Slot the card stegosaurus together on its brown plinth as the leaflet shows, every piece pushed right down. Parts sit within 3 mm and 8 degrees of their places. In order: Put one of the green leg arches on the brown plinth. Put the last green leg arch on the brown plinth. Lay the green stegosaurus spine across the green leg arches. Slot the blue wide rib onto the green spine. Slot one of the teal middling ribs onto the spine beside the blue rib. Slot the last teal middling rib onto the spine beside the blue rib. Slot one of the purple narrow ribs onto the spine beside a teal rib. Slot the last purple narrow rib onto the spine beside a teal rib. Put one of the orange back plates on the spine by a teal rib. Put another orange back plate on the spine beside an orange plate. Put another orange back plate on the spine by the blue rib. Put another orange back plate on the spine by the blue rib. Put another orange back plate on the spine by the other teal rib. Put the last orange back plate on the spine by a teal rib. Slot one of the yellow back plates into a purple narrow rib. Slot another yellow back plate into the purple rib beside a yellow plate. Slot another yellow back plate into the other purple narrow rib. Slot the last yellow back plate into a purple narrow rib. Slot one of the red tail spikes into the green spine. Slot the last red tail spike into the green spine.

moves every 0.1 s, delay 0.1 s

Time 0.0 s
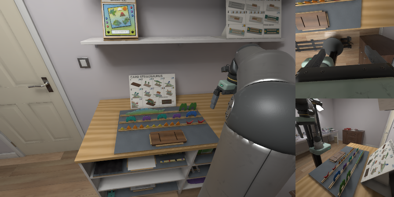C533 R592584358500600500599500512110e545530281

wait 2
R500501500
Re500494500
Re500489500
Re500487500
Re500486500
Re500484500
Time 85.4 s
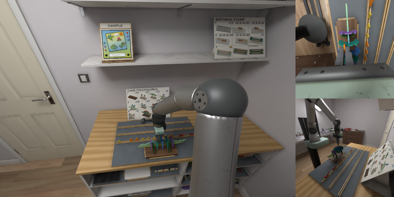C533 R517655367500600500488500599003e540537302

R500505500
R500505500
R500505500
R500505500
R500505500
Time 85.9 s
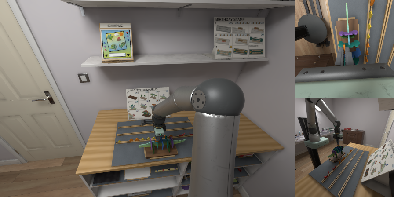C533 R517658367500600500488500599003e540538304

R500505500
R500504500
R500504500
R500504500
R500503500
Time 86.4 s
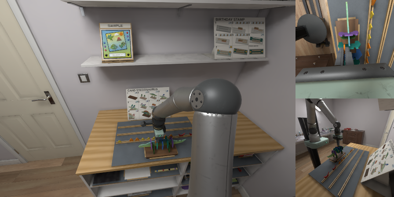C533 R517660367500600500488500599003e540539306

hold
hold
R500501500500501500512
hold
hold
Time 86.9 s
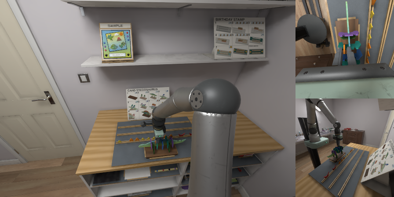C533 R517661367500600500489500599015e540539306

hold
R499494500
R499483500
R492480504
R479486511
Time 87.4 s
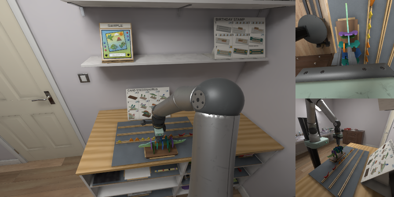C533 R515655368500600500489500599015e540537303

R466498517
R458509521
R456517523
R456522522
R457524521
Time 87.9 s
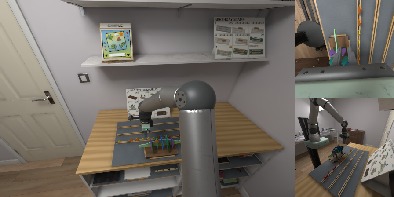C533 R493660379500600500489500599015e531547317

R458525521
R461526520
R466526517
R474525514
R482523510
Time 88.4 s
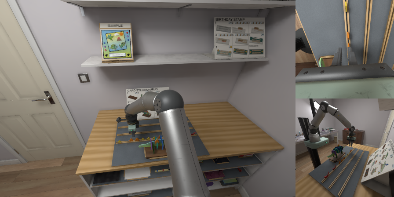C533 R474674389500600500488500599015e518562331

R489518506
R495513502
R499508501
hold
R500500500
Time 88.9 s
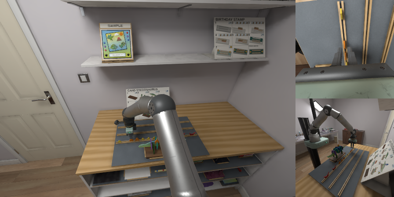C533 R470681390500600500489500599015e515567334

hold
hold
R500505500
R500511500
R500515500
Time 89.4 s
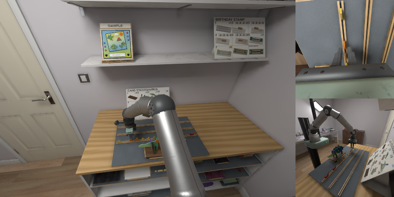C533 R470683390500600500489500599015e515568335

R500515500
R500512500
R500508499
hold
R500500500500499500485
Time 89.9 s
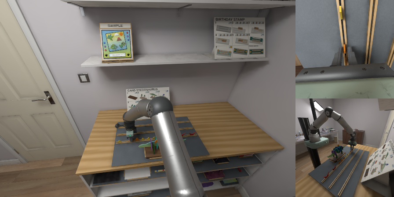C533 R470689390500600500489500599015e514571337

hold
R500500500500500500500
hold
R500498500
R500489500
R501477500
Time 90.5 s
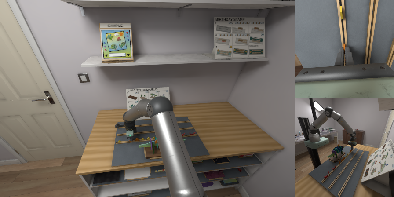C533 R471688390500600500488500599003e514570336

R506466498
R513460496
R523458492
R532460488
R539464486
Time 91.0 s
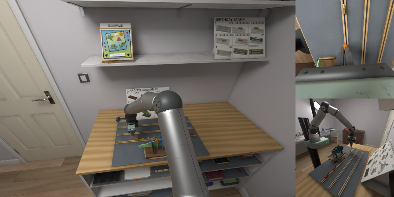C533 R478667388500600501488499599003e524555326

R542468485
R545473484
R547477484
R545483485
R541489486
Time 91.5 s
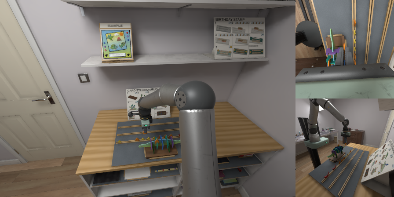C533 R503652379500600501488499599003e537541310

R533498488
R524506492
R513510496
R504509499
R500505500
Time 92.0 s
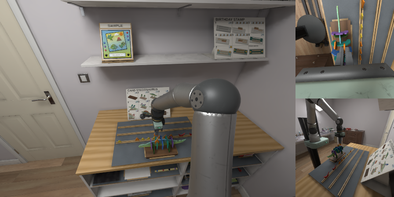C533 R516653374500600500488500599003e541539307

R500502500
hold
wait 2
R500501500
R500502500
R500503499
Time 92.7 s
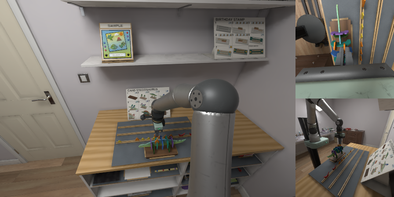C533 R516654374500600500488500599003e541540307

R500504499
R500505500
R500505501
R500505500
R500505500
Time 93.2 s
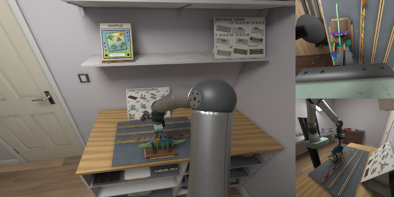C533 R516657374500600500488500599003e541541309

R499505500
R499505500
R500505500
R500504501
R500504501
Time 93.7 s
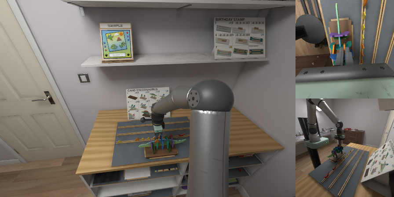C533 R516659374500600500488500599003e541542310

R500503500
hold
hold
hold
R500500500500500500512
hold
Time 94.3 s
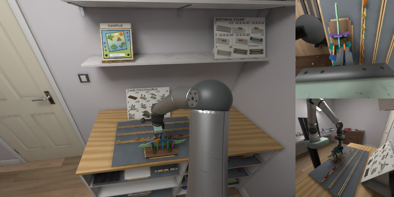C533 R516660374500600500488500599003e540542311

hold
hold
R500499500
R500490500
R498480501
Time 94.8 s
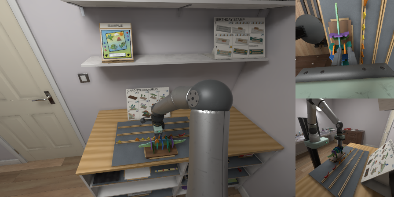C533 R516660374500600500488500599015e541541309

R486482507
R471492514
R461507520
R457519522
R457527522
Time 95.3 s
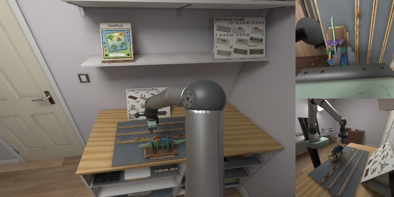C533 R503656381500600500488500599015e534546317

R460531520
R467533517
R473533514
R481530509
R489526505
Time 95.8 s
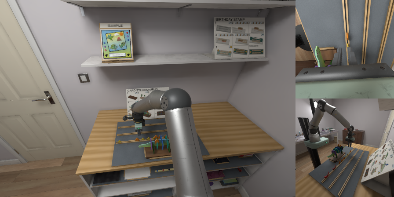C533 R484674390500600499488501599015e523561332

R495519503
R498512501
hold
R500501500
hold
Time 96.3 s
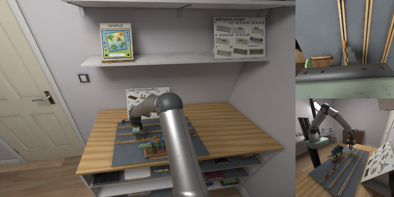C533 R481681392500600500488500599015e521565334

hold
R501505500
R501511500
R500515500
R499515500
R500511500
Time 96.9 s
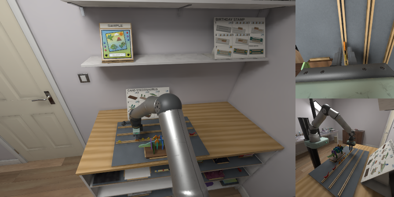C533 R482686392500600500488500599015e520568336

R501507500
R500503500
R500501500500500500485
hold
R500500500
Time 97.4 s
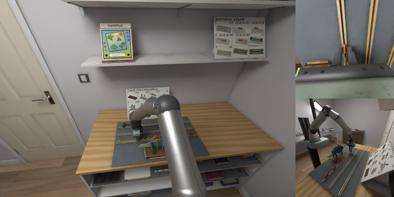C533 R482689392500600500488500599003e520569337

hold
R500498500
R500488500
R500477500
R502465499
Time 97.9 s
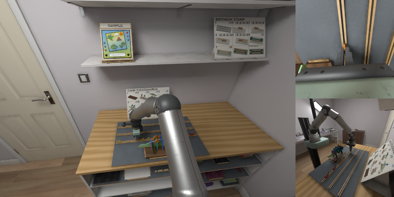C533 R482683392500600500488500599003e521566335

R506457497
R513452492
R520452489
R527454486
R532459483
